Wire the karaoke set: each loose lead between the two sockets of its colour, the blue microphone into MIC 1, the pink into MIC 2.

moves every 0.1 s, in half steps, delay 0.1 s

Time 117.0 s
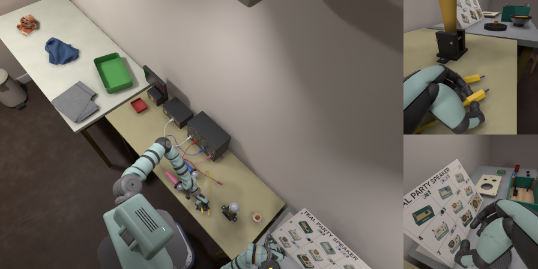C561 R603789271542569559570517431013t514521590i514558592m505536563e534816233 L520863321492572431400496507003t515473590i516451590m505463559e462780389

Li501506498m500500497
hold
L500502497t501492497i501507498m500500498
L505502497m500500498
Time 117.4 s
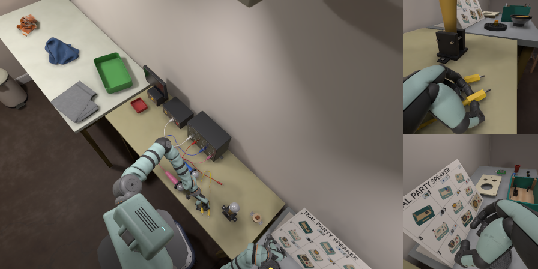C561 R603789271542569559570517431013t514521590i514558592m505536563e534816234 L520863321492572431400496507003t515473590i516452590m505463556e462780389

L508502496
Lt500492497m500500498
hold
hold
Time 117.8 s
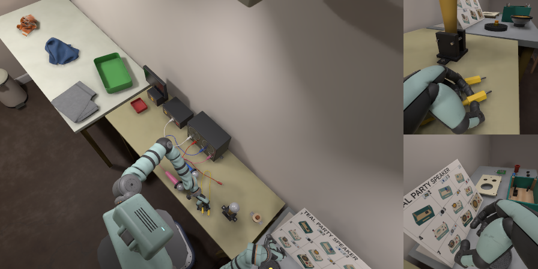C561 R602789271542569559570517431013t514521590i514558592m505536563e534816233 L521863321492572431400496507003t515473590i516452590m505463554e464780388

Lm500499498
L498500499t501489496i501507497m500499499
L498490499t502485493i502510494
L498478499t502485492i502511493
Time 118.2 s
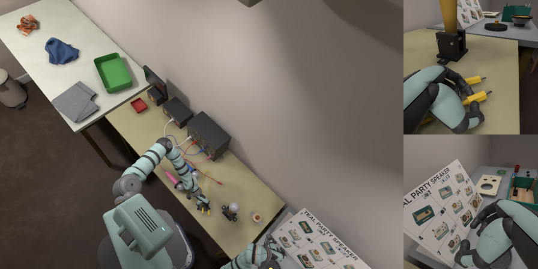C561 R603789271542569559570517431013t514521590i514558592m505536563e534816233 L521863321492572431400496507003t515472590i516452591m505462553e464780388

L498460496497496500500t502486493i502512493
L498442496497492500500t502491496i502508496m500500499
L503428505499488502500t502492497i501507497
L510418516496484502500t502491496i500508496
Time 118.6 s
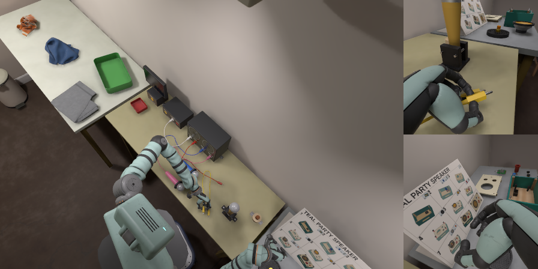C561 R603789271542569559570517431013t514521590i514558592m505536563e534816234 L521853321494571430400495503002t514472590i517452591m505462553e456780391

L521412528496482502500t503489495i501510495
L530410536496482502500t503487494i502511494
L536412541496482502500t503486493i503512493
L539414544496480502500t503485492i502513492
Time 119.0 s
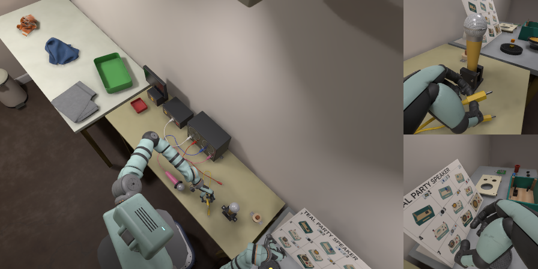C561 R603789271542569559570517431013t514521590i514558592m505536563e534816233 L527834329503569428401493490002t514471590i517452592m505462552e446777395

L541416545496480502500i501514491
L544418545497482500500t503486493i502512493
L553422540497480500500t503490495i502508495
L563428534496478502500t503493497i501506497
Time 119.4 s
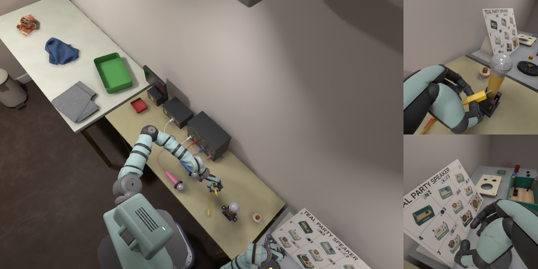C561 R603789271542569559570517431013t514521590i514558592m505536563e534816234 L537816339513567427404491475002t514471590i517452592m505462552e446766398

L572434529494478500500
L580442523496480499500i500507496
L588452517497480500500t502491495i500509495
L593460511497478500500t502489494i501510494
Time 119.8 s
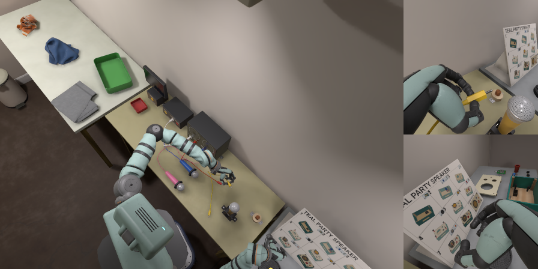C561 R603789271542569559570517431013t514521590i514558592m505536563e534816234 L555803346524565427409489461002t515472590i516452591m505462552e454761397

L597468503497478500500t503488494i502511494m500500501
L596476498497480500500t503486493i503512493
L589480497498482499500t503485492i503513492
L579482496497482497500
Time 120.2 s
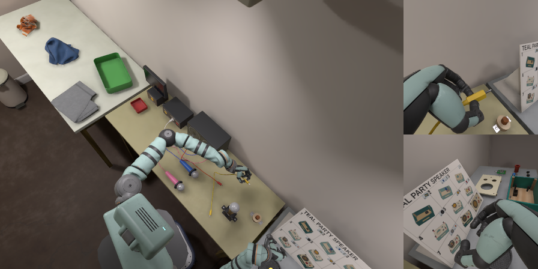C561 R603789271542569559570517431013t514521590i514558592m505536563e534816234 L579796347535563430416487447002t515471590i515452591m505462553e473760387

L565484497498486499500
L552488497498488499500
L537490497
L523494498501494498500
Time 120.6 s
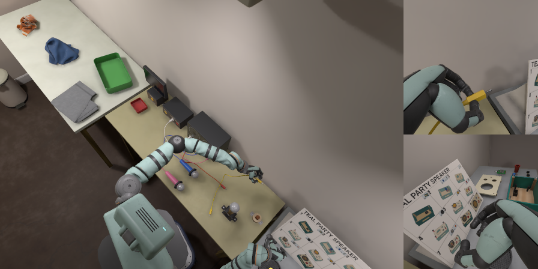C561 R603789271542569559570517431013t514521590i514558592m505536563e534816234 L591793346540561432421486440002t515471590i515452591m505462553e481760381

L511496499t502487493i502512493
Lt502491496i502508496m500500499
Lt502493497i501506497
hold
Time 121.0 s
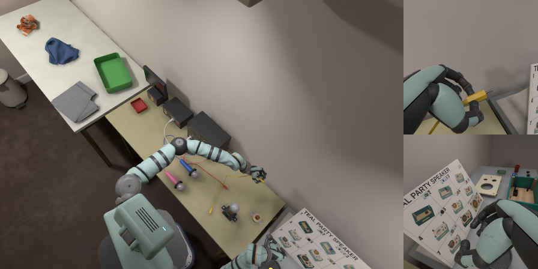C561 R603789271542569559570517431013t514521590i514558592m505536563e534816234 L594793346542561433422486439002t515471590i517452591m505462553e484760379

hold
hold
L496498499
hold
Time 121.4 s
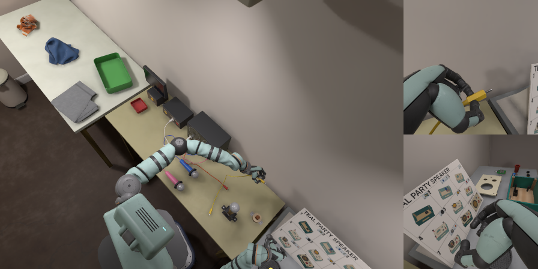C561 R603789271542569559570517431013t514521590i514558592m505536563e534816234 L593793346542561433422487439002t515471590i516452591m505462552e484760379

hold
hold
L496486499498500499500t502492496i501508496m500500501
L496474499497498497500t502491496
L497460497497498497500
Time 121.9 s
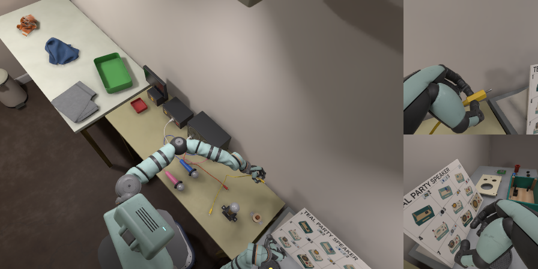C561 R603789271542569559570517431013t514521590i514558592m505536563e534816234 L593792346543560433422486439002t515471590i515452591m505462552e484760379

L497450497495498496500e497476503
L497436495492496494500
L497422495490496494500
L497412495490496494500
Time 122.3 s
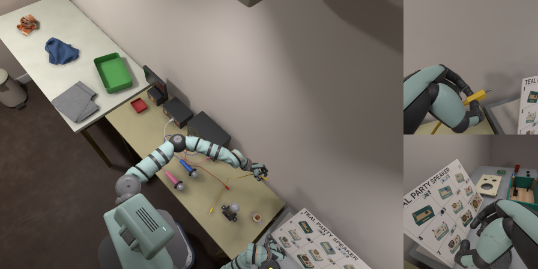C561 R603789271542569559570517431013t514521590i514558592m505536563e534816234 L593777346547554431423486437002t515471590i515452591m505462553e483753380

L497406495491496492500
L497404495489494491500
L497402495489494491500
L497404495489494491500
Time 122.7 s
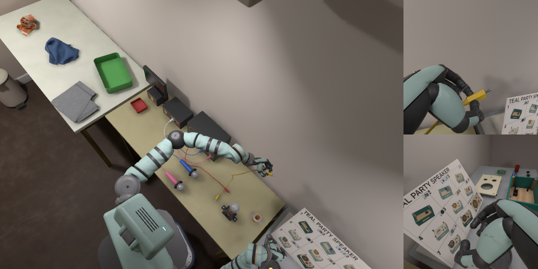C561 R603789271542569559570517431013t514521590i514558592m505536563e534816234 L593756345553546429425486435002t515471590i515452591m505462553e482745381

L497404495489494491500e498458493
L491404495491496489500
L482404493491496489500
L468410491492494491500
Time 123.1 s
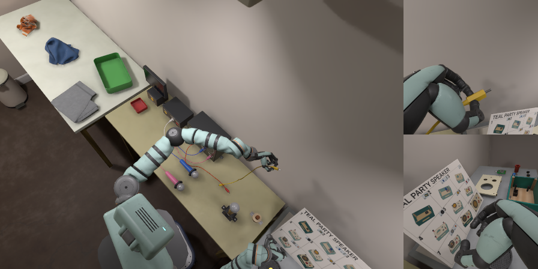C561 R603789271542569559570517431013t514521590i514558592m505536563e534816233 L593738344558537428426486434002t515471590i515452591m505462553e481738380

L454418490495494490500
L437428488496496489500
L424440488498498490500
L415454489499498492500t501489495i502510494
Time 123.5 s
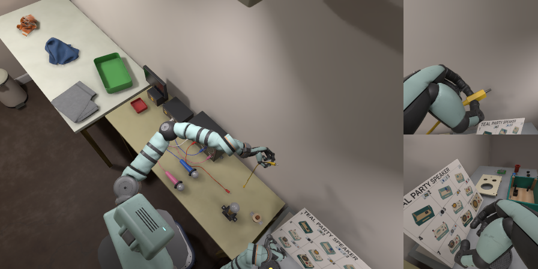C561 R603789271542569559570517431013t514521590i514558592m505536563e534816233 L582721342564530429428489431002t515471590i515452591m505462553e474730383

L412466486501498493500t502487494i503512493
L418474486502498494500t502486492i503514491
L425476486502500494500t503484491i504515490
L437480488503500497500t503482490i504516489e454484511
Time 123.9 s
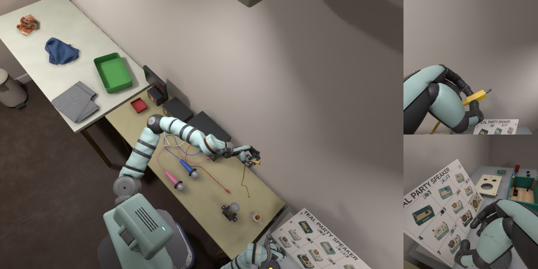C561 R603789271542569559570517431013t514521590i514558592m505536563e534816233 L564714339567526431430494429001t515471590i515452591m505462553e460726389

L450484491503500497500t503481489i504517488e462486507
L464490493
L475492495t503483490i504516489
L485494496500500500500t502488494i502512493m500500499
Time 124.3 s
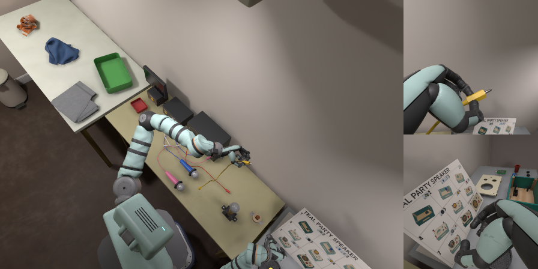C561 R603789271542569559570517431013t514521590i514558592m505536563e534816233 L554711338568526431430496429001t515471590i515452591m505462553e452724392

L494496498t502492496i502508495
hold
Li500509495
hold
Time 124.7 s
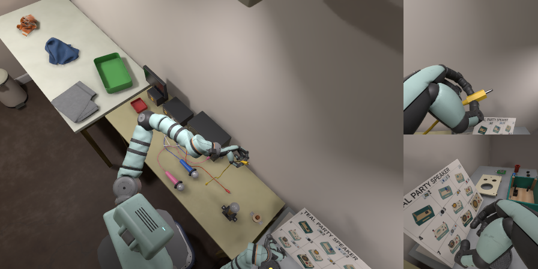C561 R603789271542569559570517431013t514521590i514558592m505536563e534816233 L553711338568526431430496429002t515471590i517452591m505462552e450724392

hold
hold
hold
hold
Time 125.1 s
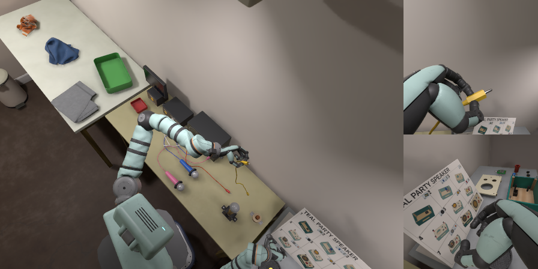C561 R603789271542569559570517431013t514521590i514558592m505536563e534816233 L553711338568526431430496429002t515471590i516452591m505462552e450724392

hold
hold
hold
hold
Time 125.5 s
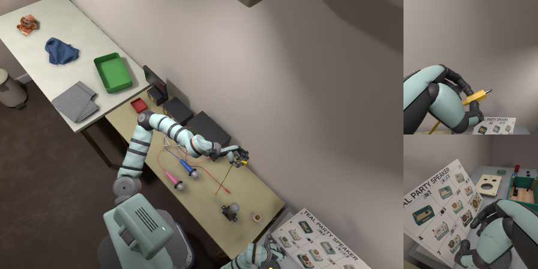C561 R603789271542569559570517431013t514521590i514558592m505536563e534816233 L553711338568526431430496429002t515471590i516452591m505462552e450724392

hold
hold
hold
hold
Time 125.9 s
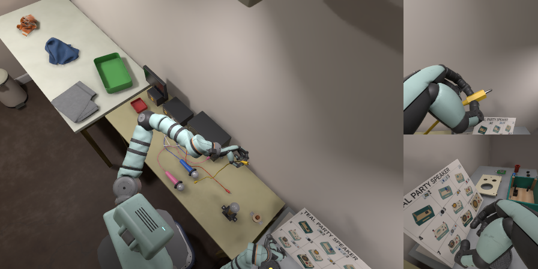C561 R603789271542569559570517431013t514521590i514558592m505536563e534816233 L553711338568526431430496429002t515471590i516452591m505462552e450724392

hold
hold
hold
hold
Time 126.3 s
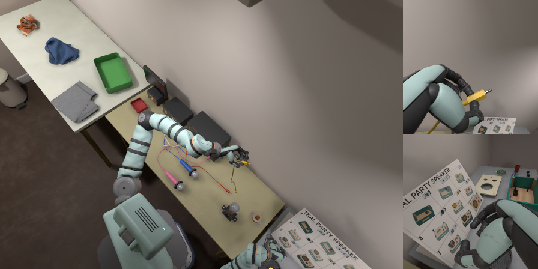C561 R603789271542569559570517431013t514521590i514558592m505536563e534816233 L553711338568526431430496429002t515471590i516452591m505462552e450724392

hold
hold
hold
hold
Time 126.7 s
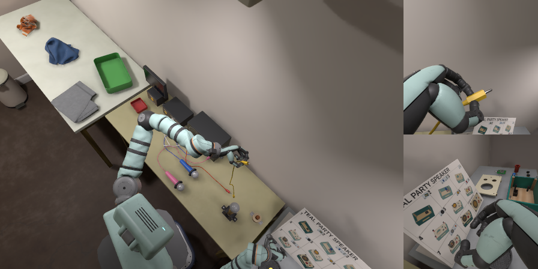C561 R603789271542569559570517431013t514521590i514558592m505536563e534816233 L553711338568526431430496429002t515471590i516452591m505462552e450724392

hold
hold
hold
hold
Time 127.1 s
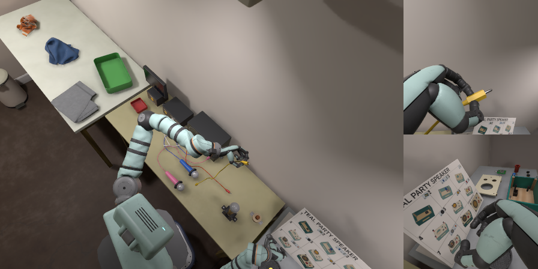C561 R603789271542569559570517431013t514521590i514558592m505536563e534816233 L553711338568526431430496429002t515471590i516452591m505462552e450724392

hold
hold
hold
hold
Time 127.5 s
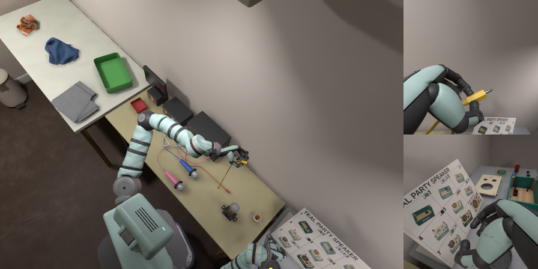C561 R603789271542569559570517431013t514521590i514558592m505536563e534816233 L553711338568526431430496429002t515471590i516452591m505462552e450724392

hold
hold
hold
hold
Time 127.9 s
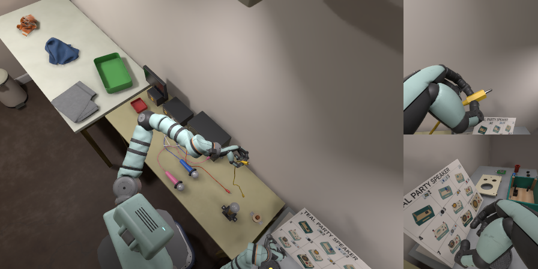C561 R603789271542569559570517431013t514521590i514558592m505536563e534816233 L553711338568526431430496429002t515471590i516452591m505462552e450724392

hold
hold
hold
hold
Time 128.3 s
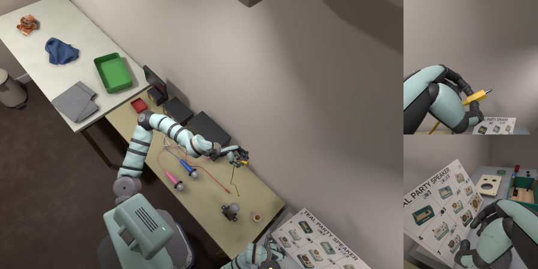C561 R603789271542569559570517431013t514521590i514558592m505536563e534816233 L553711338568526431430496429002t515471590i516452591m505462552e450724392

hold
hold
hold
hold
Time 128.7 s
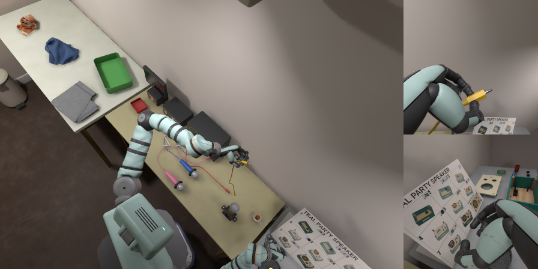C561 R603789271542569559570517431013t514521590i514558592m505536563e534816233 L553711338568526431430496429002t515471590i516452591m505462552e450724392

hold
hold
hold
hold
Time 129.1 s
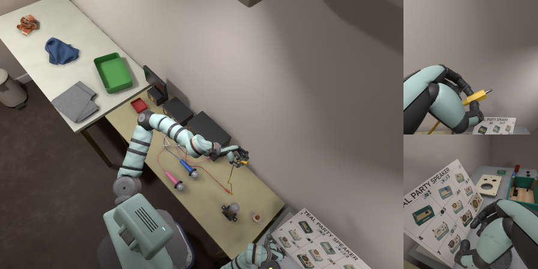C561 R603789271542569559570517431013t514521590i514558592m505536563e534816233 L553711338568526431430496429002t515471590i516452591m505462552e450724392

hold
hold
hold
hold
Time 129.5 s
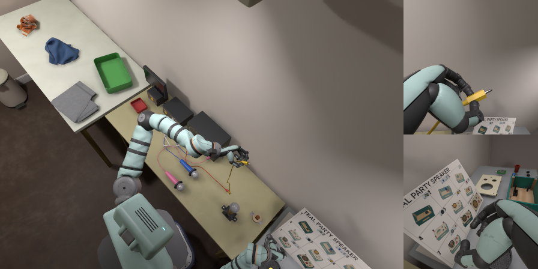C561 R603789271542569559570517431013t514521590i514558592m505536563e534816233 L553711338568526431430496429002t515471590i516452591m505462552e450724392

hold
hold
Lt503491496i501508496m500500501
hold
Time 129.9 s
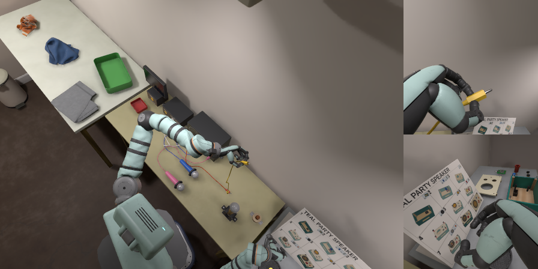C561 R603789271542569559570517431013t514521590i514558592m505536563e534816233 L553711338568526431430496429002t515471590i516452591m505462552e450724392

hold
hold
hold
hold
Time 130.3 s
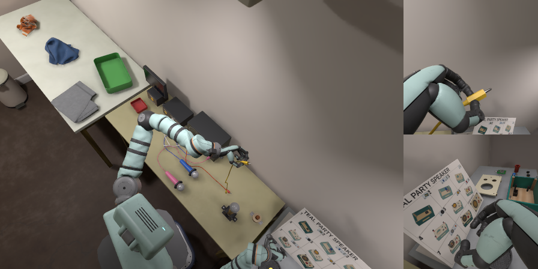C561 R603789271542569559570517431013t514521590i514558592m505536563e534816233 L553711338568526431430496429002t516471590i515452591m505462553e450724392

hold
hold
hold
hold
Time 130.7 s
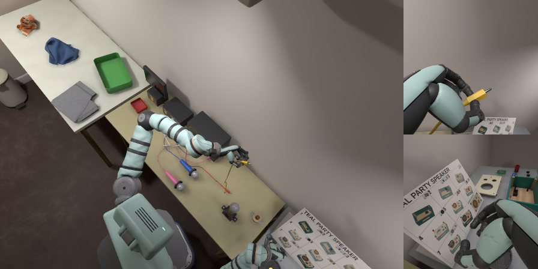C561 R603789271542569559570517431013t514521590i514558592m505536563e534816233 L553711338568526431430496429002t516471590i515452591m505462553e450724392

hold
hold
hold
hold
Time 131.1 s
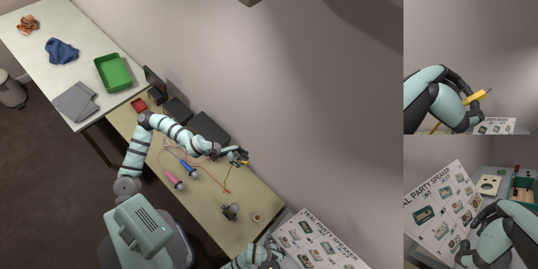C561 R603789271542569559570517431013t514521590i514558592m505536563e534816233 L553711338568526431430496429002t516471590i515452591m505462553e450724392

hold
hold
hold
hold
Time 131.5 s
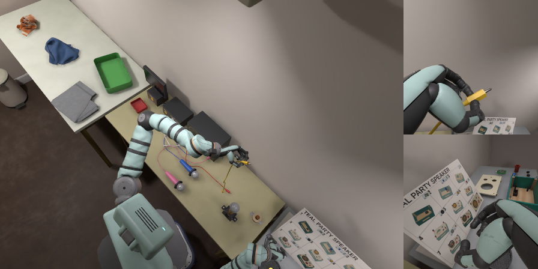C561 R603789271542569559570517431013t514521590i514558592m505536563e534816233 L553711338568526431430496429002t516471590i515452591m505462553e450724392

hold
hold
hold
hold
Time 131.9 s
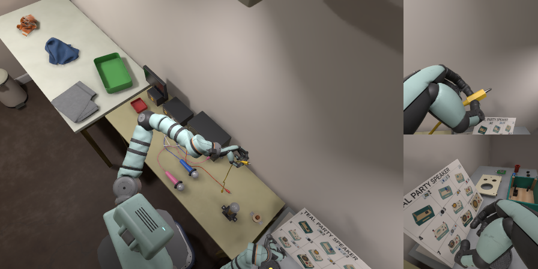C561 R603789271542569559570517431013t514521590i514558592m505536563e534816233 L553711338568526431430496429002t516471590i515452591m505462553e450724392

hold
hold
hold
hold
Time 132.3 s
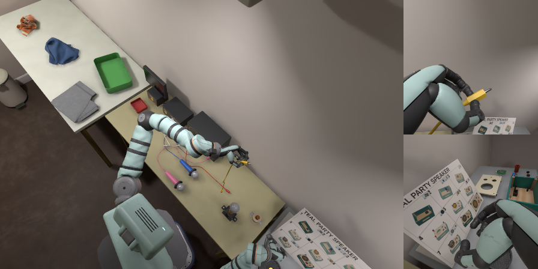C561 R603789271542569559570517431013t514521590i514558592m505536563e534816233 L553711338568526431430496429002t516471590i515452591m505462553e450724392

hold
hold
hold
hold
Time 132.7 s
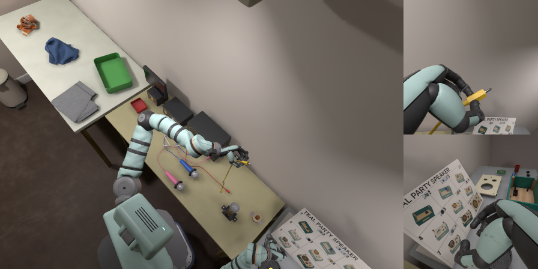C561 R603789271542569559570517431013t514521590i514558592m505536563e534816233 L553711338568526431430496429002t516471590i515452591m505462553e450724392

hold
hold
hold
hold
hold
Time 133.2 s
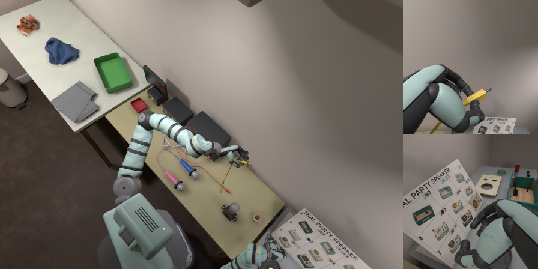C561 R603789271542569559570517431013t514521590i514558592m505536563e534816233 L553711338568526431430496429002t516471590i515452591m505462553e450724392

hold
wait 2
Lt501491496 B500503501
B499511505
B498523511
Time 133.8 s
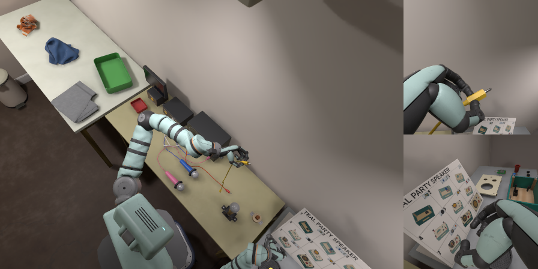C561 R603790271542569560570517431013t514521590i514558592m505536563e534816234 L553711338568526431430496429002t516471590i515452591m505462553e450724392

B497535516
B496546521
B496553525
B495559527
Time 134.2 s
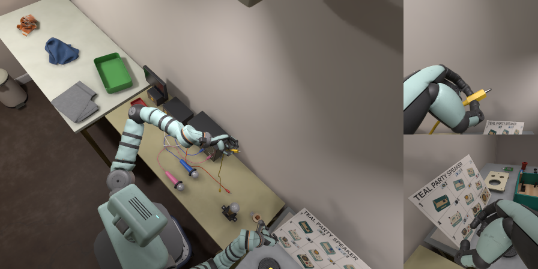C561 R594790290539569562573517434013t514521590i514558592m505536563e527816250 L541711354571526435433496426002t515471590i515452591m505462553e435724404

B494561528
B494561528
B495560528
B495555526
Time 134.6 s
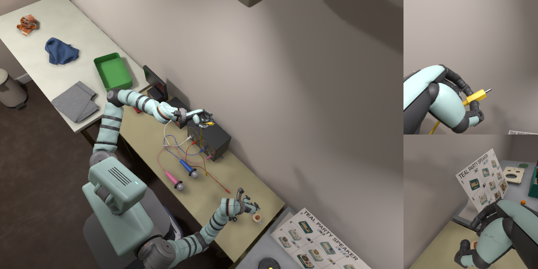C561 R575789325534569564579517441013t514521590i514558592m505536563e512816278 L517711384577526441440496420002t515471590i515452591m505462553e408723424

B496548522
B497539518
B498528513
B498516507
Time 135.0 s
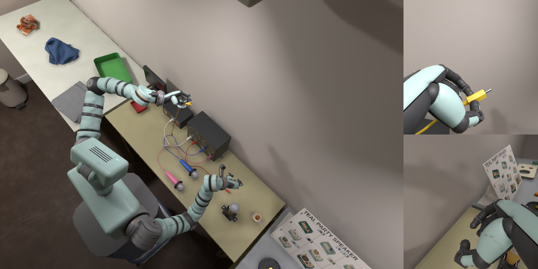C561 R557789352529569566583516446013t514521590i514558592m505536563e499816300 L494711408581525446446496416002t515471590i515452591m505462553e384723438

hold
hold
hold
hold
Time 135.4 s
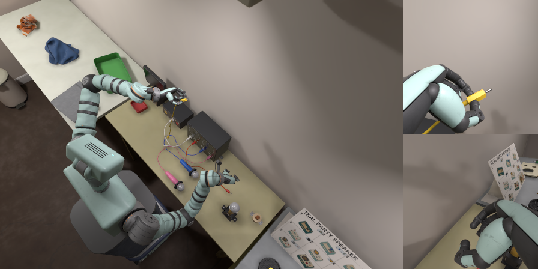C561 R554789355528569567583517447013t514521590i514558592m505536563e496816304 L491711410581526447447496416002t515471590i515452591m505462553e380723441

hold
hold
hold
hold
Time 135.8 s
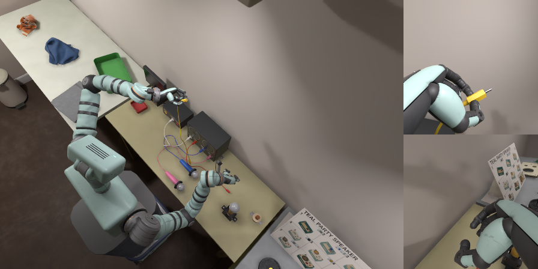C561 R554789355528569567583517447013t514521590i514558592m505536563e496816304 L491711410581525448447496415002t515471590i515452591m505462553e380724441

hold
hold
hold
hold
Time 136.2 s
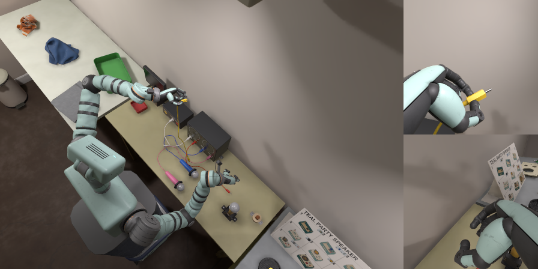C561 R555789355528569567583517447013t514521590i514558592m505536563e496816304 L492711410581526448447496416002t515471590i515452591m505462553e380724441

Lt501492497e509520508
Le528544513
Le535554514
Le539560512
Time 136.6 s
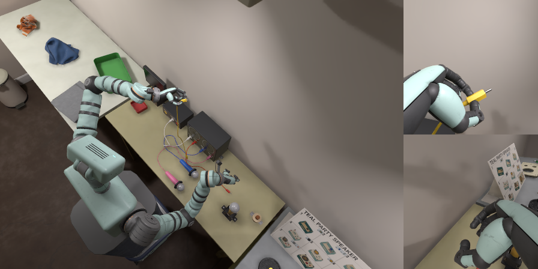C561 R554789355528569567583517447013t514521590i514558592m505536563e496816304 L491711410581526447447496416002t515472591i515452591m505462553e382728442

Re502498501 Li501507496e543562508
Le543562505
L492496501
L485496503
